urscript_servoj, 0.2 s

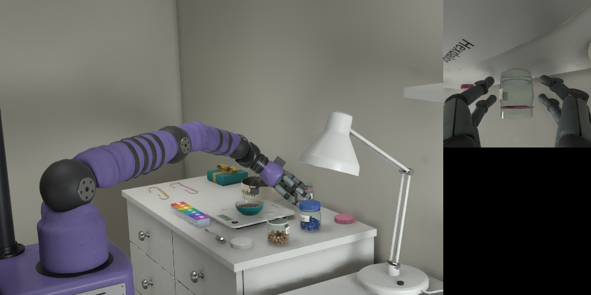R joints -30 82 -3 27 -51 54 -5, 832 248 855, 66 -38 -64, 50 87 0, 77, tips 18 -46 147, 18 46 147, -18 46 147, -18 -46 147. Torso joints 522. Camera -268 -1308 1426, 46 86 -21, 88 -48 -4
servoj([-0.5290, 1.4300, -0.0535, 0.4684, -0.8826, 0.9484, -0.0905])
rq_move(100)
set_thumb([0.018, -0.046, 0.147])
set_index([0.018, 0.046, 0.147])
set_middle([-0.018, 0.046, 0.147])
set_ring([-0.018, -0.046, 0.147])
set_torso([0.522])

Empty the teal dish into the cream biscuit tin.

servoj([-0.5435, 1.3599, -0.0671, 0.5734, -0.8894, 0.9321, -0.0529])
rq_move(93)
set_thumb([0.018, -0.048, 0.147])
set_index([0.018, 0.048, 0.147])
set_middle([-0.018, 0.048, 0.147])
set_ring([-0.018, -0.048, 0.147])
